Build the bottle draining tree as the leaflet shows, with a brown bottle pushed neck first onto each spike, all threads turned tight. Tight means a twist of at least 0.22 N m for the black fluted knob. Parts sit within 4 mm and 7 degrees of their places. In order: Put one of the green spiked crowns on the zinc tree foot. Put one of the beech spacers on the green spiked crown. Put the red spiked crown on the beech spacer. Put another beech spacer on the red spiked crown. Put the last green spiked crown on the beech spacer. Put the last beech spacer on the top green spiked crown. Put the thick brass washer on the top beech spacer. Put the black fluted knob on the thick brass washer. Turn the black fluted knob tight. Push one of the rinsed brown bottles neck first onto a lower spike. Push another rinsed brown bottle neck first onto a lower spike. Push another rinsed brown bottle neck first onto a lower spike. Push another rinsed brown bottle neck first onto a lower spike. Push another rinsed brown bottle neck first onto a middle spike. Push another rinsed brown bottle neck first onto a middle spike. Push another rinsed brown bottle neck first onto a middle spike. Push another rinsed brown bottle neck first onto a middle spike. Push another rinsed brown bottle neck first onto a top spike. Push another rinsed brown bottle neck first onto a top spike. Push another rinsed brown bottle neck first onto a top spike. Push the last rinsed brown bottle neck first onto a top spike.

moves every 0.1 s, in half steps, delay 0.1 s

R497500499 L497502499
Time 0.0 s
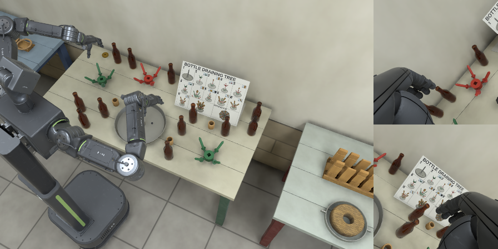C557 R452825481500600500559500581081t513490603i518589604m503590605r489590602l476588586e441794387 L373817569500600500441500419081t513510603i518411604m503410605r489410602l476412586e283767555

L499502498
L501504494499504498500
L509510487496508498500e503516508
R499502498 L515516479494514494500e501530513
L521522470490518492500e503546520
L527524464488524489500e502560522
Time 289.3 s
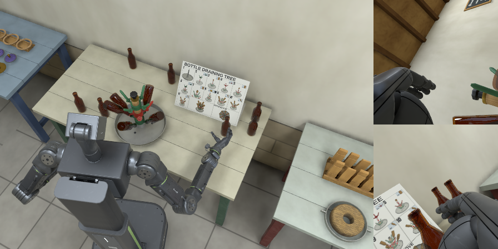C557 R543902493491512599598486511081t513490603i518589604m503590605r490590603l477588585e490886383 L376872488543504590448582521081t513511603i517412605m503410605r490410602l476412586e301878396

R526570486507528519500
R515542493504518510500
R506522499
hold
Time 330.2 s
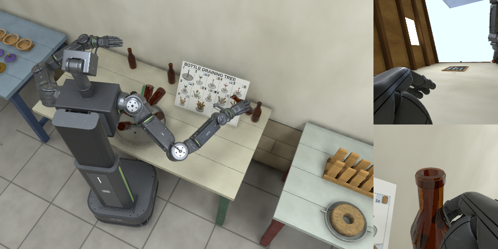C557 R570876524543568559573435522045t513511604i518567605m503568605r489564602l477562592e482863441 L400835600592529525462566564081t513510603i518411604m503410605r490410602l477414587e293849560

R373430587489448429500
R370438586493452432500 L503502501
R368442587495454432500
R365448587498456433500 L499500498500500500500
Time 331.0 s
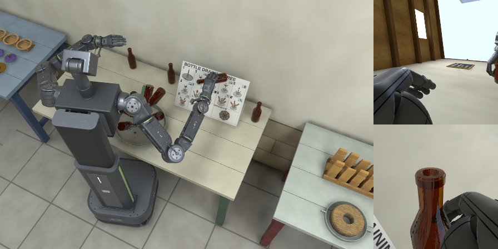C557 R528856553550537579490412547045t513511604i518567605m503568605r489564602l477562592e476870442 L403836601593530522462572559081t513511603i518411604m503410605r490410602l476412586e297850562

R356464576505464433500 L499502498
R354468572505466433500
R353472571507466432500
R349476568509464431500
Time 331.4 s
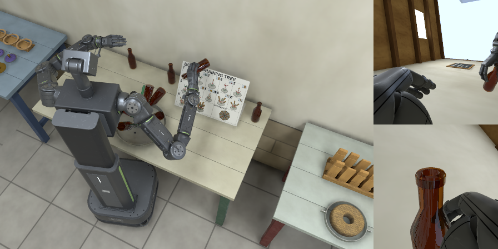C557 R504849567544517588451423540045t513511605i518567605m503568605r489563602l477562592e478873448 L403836601593530522462572559081t513511603i518411604m503410605r490410602l476412586e297850562

R350480566510464430500
R349484564512464429500
R347488561513464426500t500536489m500488498r501495499e551486577
R347490558515462422500
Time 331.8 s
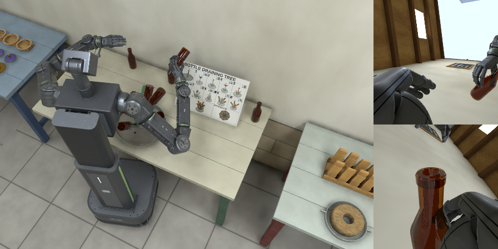C557 R480845578529498596418447524045t513511605i518567605m503568605r489563602l477562592e483874457 L403836601593530523462572559081t513511603i518411604m503410605r490410602l476412586e297850562

R348494555516458419500
R350498554518456416500
R355502551519452413500
R365510552519452410500
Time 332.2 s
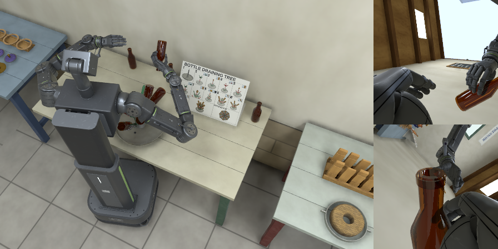C557 R454843588502481598401488500044t513511605i518567605m503568605r490563602l477562592e493869472 L403836601593530523462572559081t513511603i518411604m503410605r490410602l476412586e297850562

R380516554520450412500
R399520554521452416500e509452636
R417522552519456425500
R437518542514464439500
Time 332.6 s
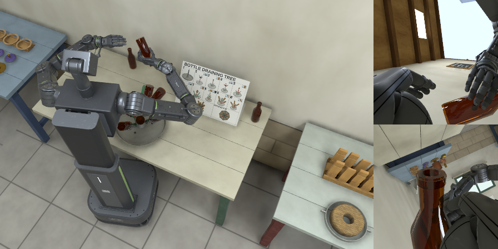C557 R433845597466477591410536475044t513511605i518567605m503568605r490563602l477562592e500858494 L403836601593530523462572559081t513511603i518411604m503410605r490410602l476412586e297850562

R455514530510474456500
R473506517
R488504507503494486500
R496502500501498494500
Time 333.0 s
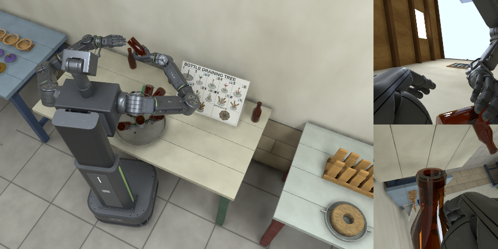C557 R425848602449482584425557466044t513511604i518567605m503568605r490563602l477562592e497856508 L403836601593530522462572559081t513511603i518411604m503410605r490410602l476412586e297850562

hold
R499500498
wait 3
R498498497 L496500498
hold
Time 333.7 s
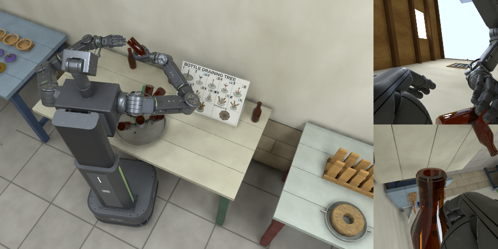C557 R425848602448483583426559466044t513511604i518567605m503568605r490563602l477562592e497856509 L403836601593530522462572559081t513511603i518411604m503410605r490410602l476412586e297850562

hold
L499502498
hold
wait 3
L525510506498502501500t500490502i500505501m500506501r500505500l500504502
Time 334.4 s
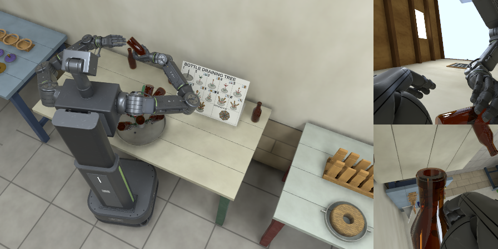C557 R425847602448483583426559466044t513511604i518567605m503568605r490563602l477562592e497856509 L403836601593530522462572559081t513511603i518411604m503410605r490410602l476412586e297850562

L549520514498504501500i500510501r500511500l500507504
L568526519i500506500m500506500
L573528518498502501500i500505500m500504500r500504500l500501501
L560520512m500504500r500502500l500502501
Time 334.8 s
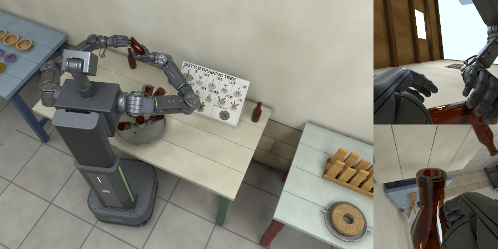C557 R425848602448483584426559466044t513511604i518567605m503568605r490563602l477562592e497856509 L411839604593531520463572559071t513501605i518420605m503417605r490420602l476418589e303851565

L541514505t499498500i500503500m500501500
L522508501t500489501i500506501m500502500
Lt499500500i500501500m500500499
Li500498500m500502500
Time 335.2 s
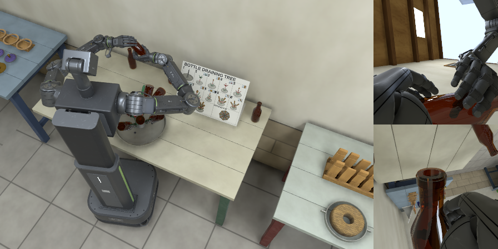C557 R425847602448483583426559466044t513511604i518567605m503568605r490563602l477562592e497856509 L417841605593531520463572558062t513496605i518424606m503419605r490421602l476420590e311852567

Lt500505499
hold
hold
L499502498t500496500i500505500m500505500r500505500l500505502
L500502500t500491500i500511500m500511500r500510500l500510502
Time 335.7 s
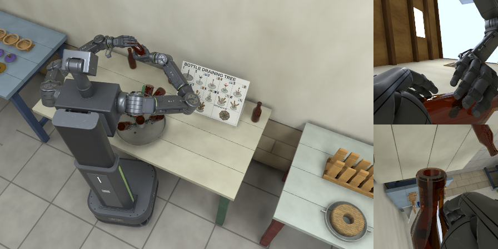C557 R425848602448483583426559466044t513511604i518567605m503568605r490563602l477562592e497856509 L418841605593531520463572558066t513500605i518421605m504421605r490421602l476420590e311852567

Lt500488500i500511500m500512500r500511500l500511502
Lt500489500i500511500m500512500r500511500l500512500
Lt500490500i500511500m500511500r500511500l500510500
Lt501489499i500506499m500502499r500504500l500502500
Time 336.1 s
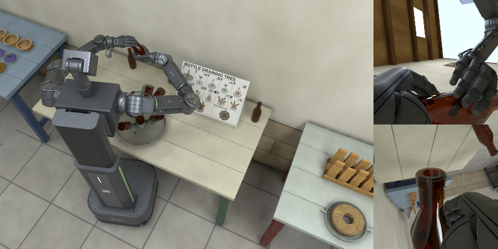C557 R425848602448483583426559466044t513511604i518567605m503568605r490563602l477562592e497856509 L418841605593531520463572558047t513491605i518432606m503433606r490434602l477434592e312852567

Lt502475495i499511498m500504498
Lt503463489i499516496m500506497r500498500
Lt503465490i499517497m500508498r500503499
L500500496t503464489i499522495m500513497r500506499l500504500
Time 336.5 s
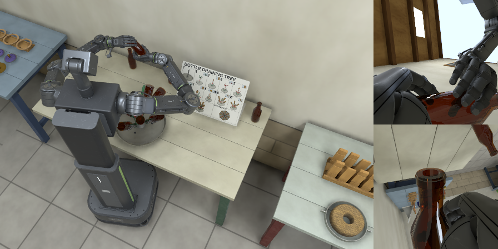C557 R425847602448483583426559466044t513511604i518567605m503568605r490563602l477562592e497856509 L418842606593531520463572558044t512488604i518432605m503432605r490434603l477434592e312852567

Lt503466489i499523495
Lt503465489
R499502498t499519497i500488498m501494499r500498500 Lr501506499l501500500
Rt501500500i500499500m500499500r500499500 Li500521496l500501500
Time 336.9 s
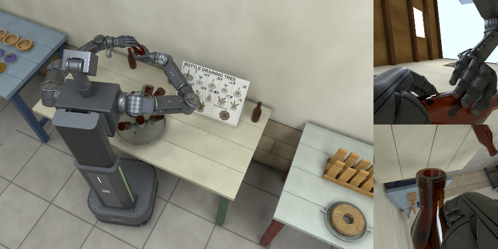C557 R425847602448483583426559466045t512511604i518567605m503568605r490564602l477562592e497856509 L418842605593531520463572559044t512489605i517433605m503433605r489437602l477437592e312852567

R501502497t500499500i500501500m500501500r500501500l500501500
R501502494t500499500i500502500m500502500r500502500l500502500
Rt500499500i500502500m500503500r500503500l500503500
R501502494t500498500i500503500m500503500r500503500l500504500
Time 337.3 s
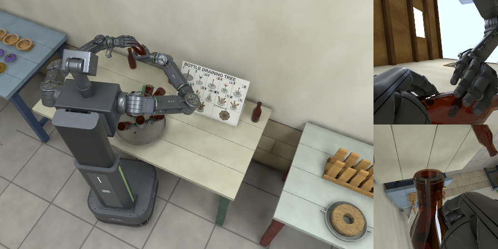C557 R425848602448483583426559466049t512508605i518569605m503570605r489565602l477563592e497856509 L418842605593531520463572558044t513490605i518433605m503434605r490437602l476438592e312852567

R504502488t500492499i500508500m500508500r500509500l500512500
R511504476t500489500i500513500m500512500r500514500l500515498
R522508460t500486500i500513500m501515500r500515500l500515496
R536512440t500491500i500508500m501510500r500511500l500509496
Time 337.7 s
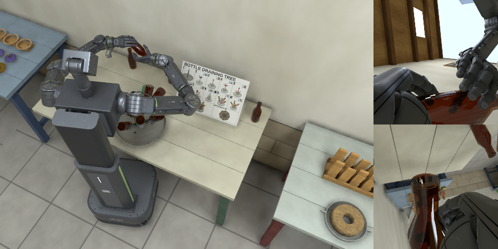C557 R426848600448482584426559466068t512499604i518580606m503580606r489576602l477577591e498855507 L418842605593531520463572558044t513489605i518433605m503434605r490437602l476438592e312852567

R543510433498502504500i500504500m501503500r500507500l500506497
R546504438493506511500
R545490455485512521500 L495500496501506502500
R542476473479520530500 L490500492503516505500
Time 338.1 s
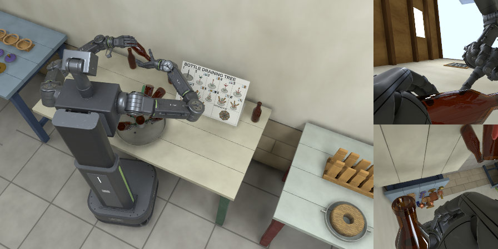C557 R434849590450483585424555466080t512492604i518585606m504586606r489585603l477583588e503852495 L418842605593531520463572558044t513489605i518433605m503434605r490437602l476438592e312852567

R542464488471524537500 L485504479505528508500
R542458495467528542500t500501500 L482512460505538511500
R537460498471526540500 L480520435503544517500t501463489m501511498r500505499l500501500
R527468497477520531500 L477530406502548522500
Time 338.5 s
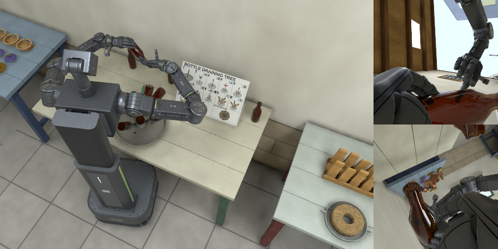C557 R442844588466489593410533471079t512493604i518584606m504586606r489586603l477583588e506845487 L416843601593535506469569565044t513489605i518433605m503434605r490437602l476438592e313849568

R518480498485514521500 L471530390502546529500
L464526383506542536500
L466524389507534538500
L471524405509524532500
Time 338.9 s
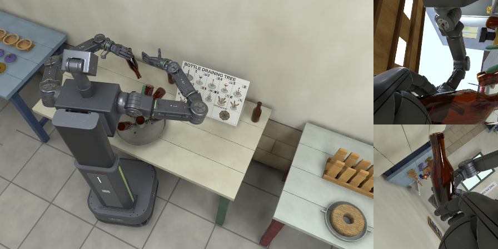C557 R445840588474494596405519476079t512493604i518584606m504585606r489586603l477583588e507841484 L411848583585551485475563574044t513489605i518433605m503434606r489437602l476438592e310846569

L481528425505514523500
L490530447503508512500
L496526467
hold
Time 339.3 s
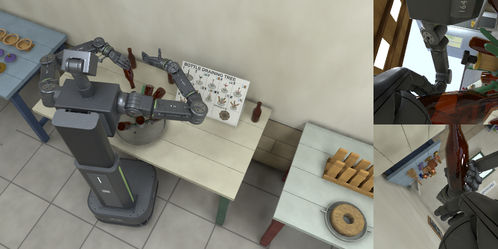C557 R445840588474494596405519476079t512493604i518584606m504585606r489586603l477583588e507841484 L408852572577561481474557578044t513489605i518433605m503434606r489437602l476439592e305842568

L499508491
hold
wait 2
L498502497
L497506495498502501500
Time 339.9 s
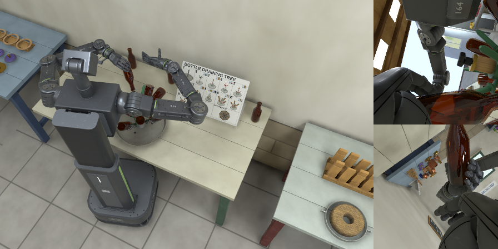C557 R445840588474494596405519476079t512493604i518584606m504585606r489586603l477583588e507841484 L408854570576561480474557578044t513489605i518433605m503434606r489437602l476439592e304843568

L497510492
L499514491
L499514491
L501514490
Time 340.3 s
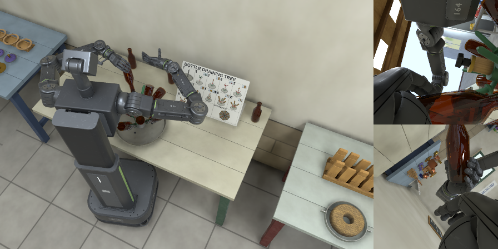C557 R445840588474494596405519476079t512493604i518584606m504585606r489586603l477583588e507841484 L408856569576562479474558578044t513489605i518433605m503434606r489437602l476439592e304844568

L501512490
L501512490
L501512490
L501512490t500463488m501511497
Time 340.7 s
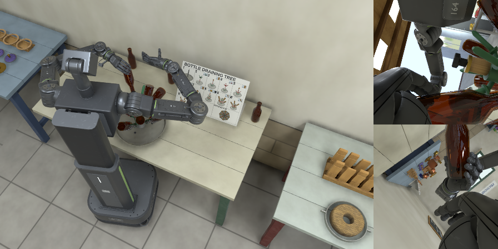C557 R445840588474494596405519476079t512493604i518584606m504585606r489586603l477583588e507841484 L409858568576562479475558578044t513489605i518433605m503434606r489437602l476439592e304845567

L499512491
hold
hold
hold
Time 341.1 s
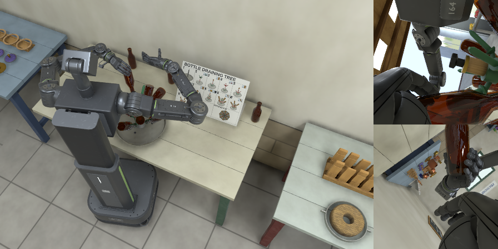C557 R445840588474494596405519476079t512493604i518584606m504585606r489586603l477583588e507841484 L409859567576562479474558578044t512489605i518433605m504434605r489437602l476438592e304846567

hold
L503520486
L506538472
L511556460
L510562456
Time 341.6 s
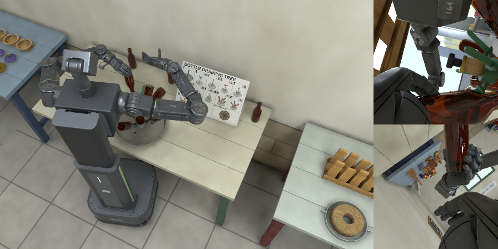C557 R445840588474494596405519476079t512493604i518584606m504585606r489586603l477583588e507841484 L409862565576562479474558578044t512489605i518433605m504434605r489437602l476438592e304847566

L509556461
L507542470
L503524482
L501512490
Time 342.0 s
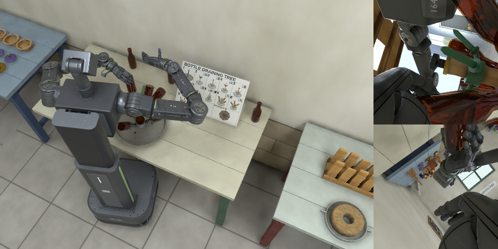C557 R445840588474494596405519476079t512493604i518584606m504585606r489586603l477583588e507841484 L411871559576562479475558578044t512489605i518433605m504434605r489437602l476438592e305852564

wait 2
L498502497t501480497i500511499m500506499r500503500
Lt501500500i501500500m500501500r500501500
L496500498t500501500i500499500m500499500r500499500l500499500
Lt500501500i500498500m500498500r500498500l500498500
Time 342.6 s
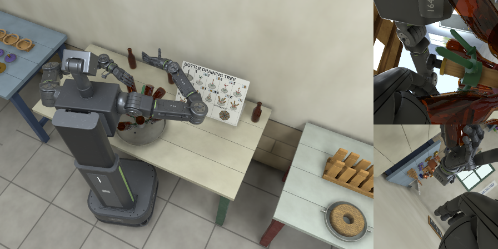C557 R445840588474494596405519476079t512493604i518584606m504585606r489586603l477583588e507841484 L411872558576562479474558578046t512492605i518432605m503433606r489437603l476438592e304853564

Lt500501500i500498500m500497500r500497500l500497500
L493498500t500501500i500497500m500497500r500497500l500496500
L483488503t500507499i500492500m500492500r500490500l500488500
L469476507t501512499i500487500m500488500r500486500l501486498
L449458513497498499500t501515499i500487500m500484500r500484499l501485496
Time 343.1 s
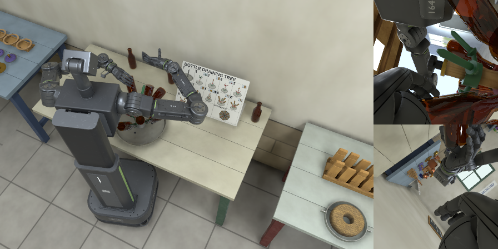C557 R445840588474494596405519476079t512493604i518584606m504585606r489586603l477583588e507841484 L410871559576562479475558578057t512496604i518426606m503427606r489429603l476429593e304852564

L437444516493496497500t501513499i500490500m500486500r500483499l501490495
L443438519483490492500i500493498
L458438517470484486500t500503500l500494497
L475438520453474478500l499494497
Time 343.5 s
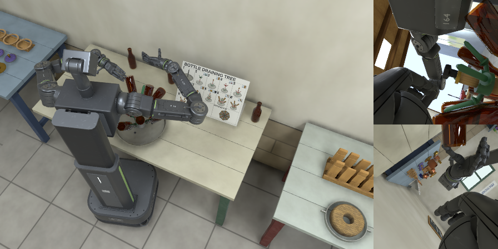C557 R445840588474493596405519476079t512493604i518584606m504585606r489586603l477583588e507841484 L401861562578559479473562574081t513511603i518414605m503411606r489411602l477418589e296849562

L482438528440466472500l499494497
L476444541429458466500
L466454552423456463500
L452474563422452462500
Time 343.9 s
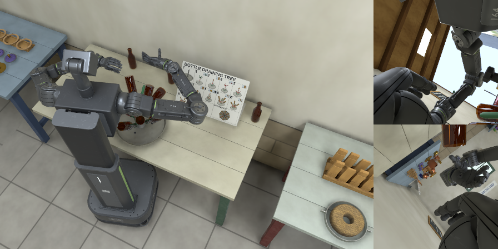C557 R445840588474494596405519476079t512493604i518584606m504585606r489586603l477583588e507841484 L398850567590539478473586543081t513511603i518415605m503411606r489410602l476412586e289854556

L439494569421452460500
L425516573421452460500
L415536575422452459500
L404556572422452459500
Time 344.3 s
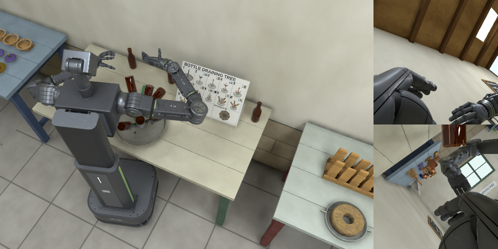C557 R445840588474494596405519476079t512493604i518584606m504585606r489586603l477583588e507841484 L388848578599511492489599496081t513511603i518415605m503411606r489410602l476412586e283865543

L396574568422452459500e487562388
L389590560423454461500
L384600549424458462500
L383606536427460463500
